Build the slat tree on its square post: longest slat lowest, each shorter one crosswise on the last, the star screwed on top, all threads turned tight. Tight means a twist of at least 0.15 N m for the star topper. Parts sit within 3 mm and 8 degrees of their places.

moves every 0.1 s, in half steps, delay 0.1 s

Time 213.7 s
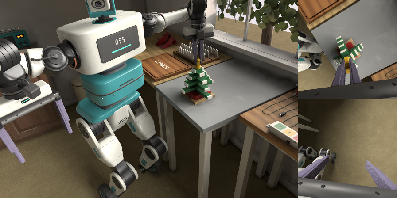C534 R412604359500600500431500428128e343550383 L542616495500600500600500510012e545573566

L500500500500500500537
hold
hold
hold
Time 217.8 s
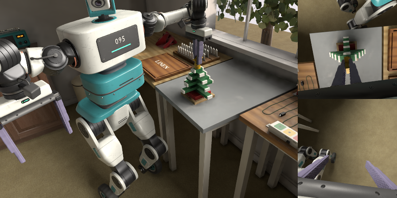C534 R412604359500600500431500428128e343550383 L542616495500600500450500587012e545572566

L500500500500612500500
L500500500500612500500
L500500500500614500500
L500500500500610500500
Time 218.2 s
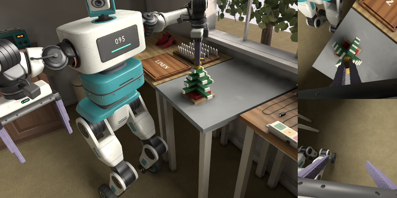C534 R412604359500600500431500428128e343550383 L542616495500600500542500591012e545573566

L500500500500594500500
L500500500500572500500
L500500500500540500500
L500500500500516500500
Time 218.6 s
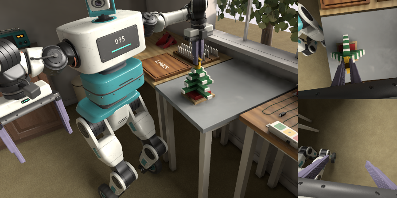C534 R412604359500600500431500428128e343550383 L542616494500600500588500548013e545573566

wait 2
L500500500500502500540
L499500502500502500540
L499500502500502500540
L500500500500500500540
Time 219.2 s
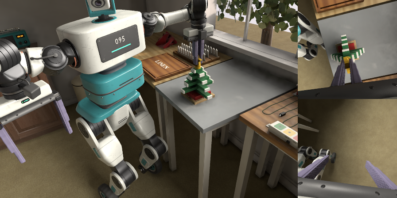C534 R412604359500600500431500428128e343550383 L542616494500600500593500538014e545573566

L500500500500500500540
L500500500500502500526
hold
hold
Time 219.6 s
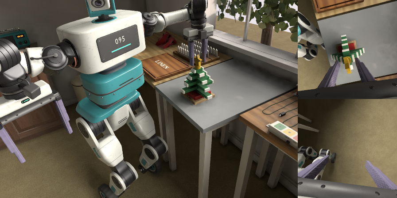C534 R412604359500600500431500428128e343550383 L542616495500600500593500537054e545573566

L500498500
L501484498496500499500
L501464496490500500500
L501442496486500500500
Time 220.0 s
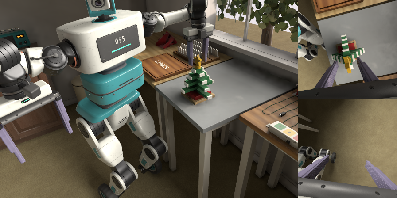C534 R412604359500600500431500428128e343550383 L542615494500600499593501537065e545573566

L505426493481498499500
L522420486478498500500
L542426478480500501500
Re502500501 L558448472487502501500e524508468
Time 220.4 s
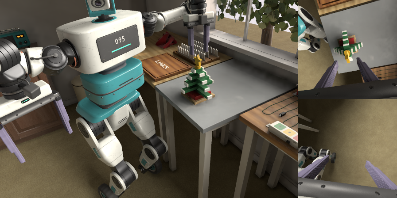C534 R412604359500600500431500428128e343550383 L543602493500599487593504537065e543569568

L562470472493500500500
L551484479496500499500
L535492485
L517496492
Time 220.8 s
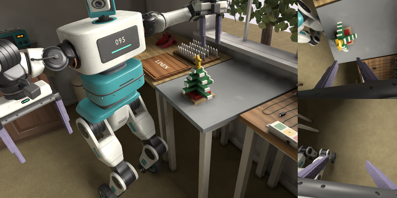C534 R412604359500600500431500428128e343550384 L556592487499598478593509536065e548571561

L507498497
hold
hold
hold
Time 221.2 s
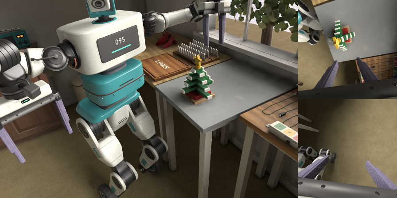C534 R412604359500600500431500428128e343550384 L558591486499598478593509536065e549572560

hold
hold
hold
hold
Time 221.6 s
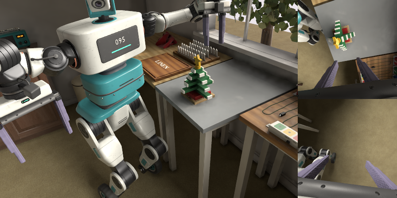C534 R412604359500600500431500428128e343550384 L558591486500598478593509536065e549572560

hold
hold
hold
hold
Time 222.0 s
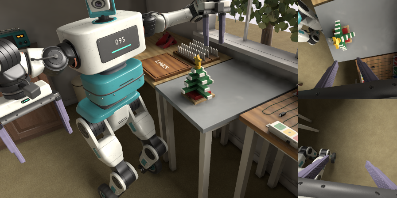C534 R412604359500600500431500428128e343550384 L558591486500598478593509536065e549572560

done
